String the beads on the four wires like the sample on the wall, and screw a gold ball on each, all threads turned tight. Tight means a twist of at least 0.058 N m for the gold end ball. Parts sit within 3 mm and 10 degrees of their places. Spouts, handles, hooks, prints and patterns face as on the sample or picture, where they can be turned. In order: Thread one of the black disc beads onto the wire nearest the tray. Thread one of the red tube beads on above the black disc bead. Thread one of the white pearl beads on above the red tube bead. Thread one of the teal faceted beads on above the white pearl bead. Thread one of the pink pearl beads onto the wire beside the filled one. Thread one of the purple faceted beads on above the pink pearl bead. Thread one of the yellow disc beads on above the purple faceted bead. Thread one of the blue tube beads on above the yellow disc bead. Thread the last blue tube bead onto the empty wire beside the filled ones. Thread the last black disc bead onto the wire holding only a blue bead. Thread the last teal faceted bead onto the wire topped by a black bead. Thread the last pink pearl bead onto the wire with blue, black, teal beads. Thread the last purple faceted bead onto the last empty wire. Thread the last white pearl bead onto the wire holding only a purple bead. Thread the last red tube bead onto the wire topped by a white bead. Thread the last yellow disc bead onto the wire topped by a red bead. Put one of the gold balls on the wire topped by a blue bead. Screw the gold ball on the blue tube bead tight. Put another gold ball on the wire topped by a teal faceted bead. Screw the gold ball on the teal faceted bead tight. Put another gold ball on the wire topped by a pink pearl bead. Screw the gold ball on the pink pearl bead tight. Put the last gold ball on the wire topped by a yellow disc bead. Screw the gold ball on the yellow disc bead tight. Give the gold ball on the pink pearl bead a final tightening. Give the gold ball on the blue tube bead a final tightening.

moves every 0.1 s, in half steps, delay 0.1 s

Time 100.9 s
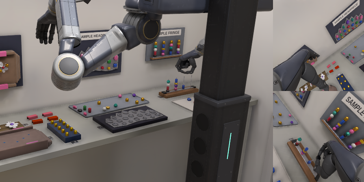C518 R573626719496600503413495549005t518532606i519560608m506545565r490542557l479541552e603617644 L431570593501600500556500417096t515512623i521394624m504394625r487393622l472396602e455576520

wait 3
R501510498
R501522498499498502500
R503526497
R503526500
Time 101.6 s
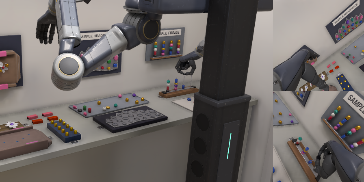C518 R573629719495600502412495548005t518532606i519560608m506545565r490542557l479541552e603618642 L431570593501600500556500417096t515512623i521394624m504394625r487393622l472396602e455576520

R503536500
R501544498t499502498
R501542498
R501532498t499502499i500497499
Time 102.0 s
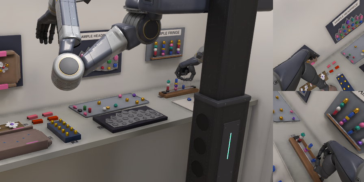C518 R573637719495600502412495548005t518532606i519560608m506545565r490542557l479541552e602619639 L431570593501600500556500417096t515512623i521394624m504394625r487393622l472396602e455576520

R503520500t501500500i500499500
R503508500t501499500i500501500
Rt501497500i500502499
Rt500496501i500503499
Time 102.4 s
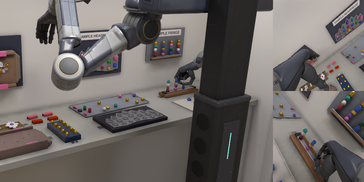C518 R573642719495600502412495548006t518532606i518561608m506545565r490542557l479541552e601619637 L431570593501600500556500417096t515512623i521394624m504394625r487393622l472396602e455576520

Rt500495501i500504500
Rt499496500i499505500m500499504r500498503l500498502
Rm500499507r500497504l501497503
R501496498m500499507r500498507l500499505
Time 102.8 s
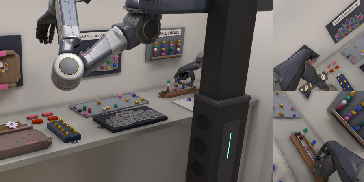C518 R573642719495600502412495548013t518527607i518565608m506545565r490542558l479541553e601619637 L431570593501600500556500417096t515512623i521394624m504394625r487393622l472396602e455576520

R501482498m500500505l500500504
R501464498m500500503
R498448496r500500502l500500502
R492442491500498500500
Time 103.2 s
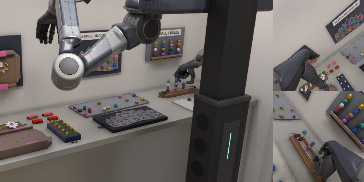C518 R573638719495600502412495548015t517526606i518567607m506544573r490540565l478539558e602619638 L431570593501600500556500417096t515512623i521394624m504394625r487393622l472396602e455576520

R468456473500494500500r500500501
R441476452500488500500l501500501
R421492438500484500500
R412498431500482500500
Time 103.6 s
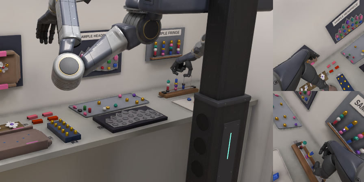C518 R565629713495600502410495544015t517526606i518567607m506544574r490540566l478539559e601619639 L431570593501600500556500417096t515512623i521394624m504394625r487393622l472396602e455576520

R410502427499480502500
R412504428499480502500
R410506429502482501500
R410508429502482501500
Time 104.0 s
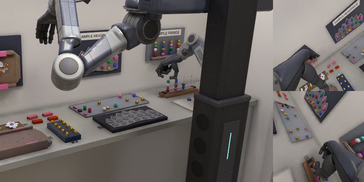C518 R545629697495600501405495530015t517526606i518567607m506544574r490540566l479539559e598620632 L431570593501600500556500417096t515512623i521394624m504394625r487393622l472396602e455576520

R412510428499482502500
R412512428499482502500
R412514428499482502500
R412516428499480502500
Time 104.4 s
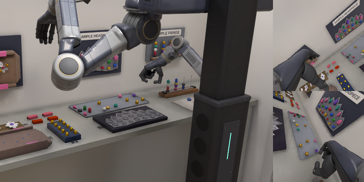C518 R525631681495600501401495516015t517526606i518567607m506544574r490540566l479539559e597620630 L431570593501600500556500417096t515512623i521394624m504394625r487393622l472396602e455576520

R412518431502480501500
R412520431502482501500e486494532
R415524430500482503500e480492539
R419528434499484502500e472492536
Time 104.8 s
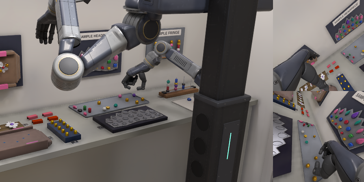C518 R504636665495600500400495502015t517526606i518567607m506544574r490540566l479539560e594620635 L431570593501600500556500417096t515512623i521394624m504394625r487393622l472396602e455576520

R432530445499486502500
R448530459500490503500
R473526477500494503500
R489518491
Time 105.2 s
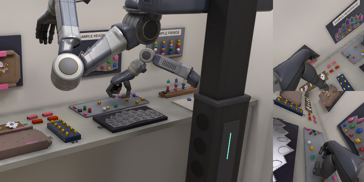C518 R489643652495600499401495491015t517526606i518567607m506544574r490540566l479539560e588618641 L431570593501600500556500417096t515512623i521394624m504394625r487393622l472396602e455576520

hold
R503502500500500500500
hold
hold
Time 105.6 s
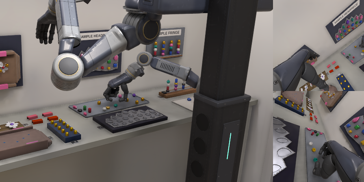C518 R487645651495600499401495490015t517526606i518567607m506544574r490540566l479539560e588618641 L431570593501600500556500417096t515512623i521394624m504394625r487393622l472396602e455576520

hold
R503510503
R503520503
R504524501
R504522501t501504500i500496500
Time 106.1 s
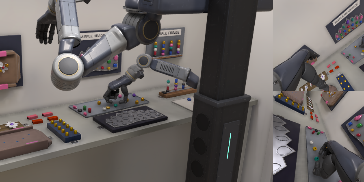C518 R487648651495600499401495490015t517526606i518567607m506544574r490540566l479539560e588618641 L431570593501600500556500417096t515512623i521394624m504394625r487393622l472396602e455576520

R503516500t501505500i500495500
R501508498
R503504500t500503500i500495500
Ri501495500
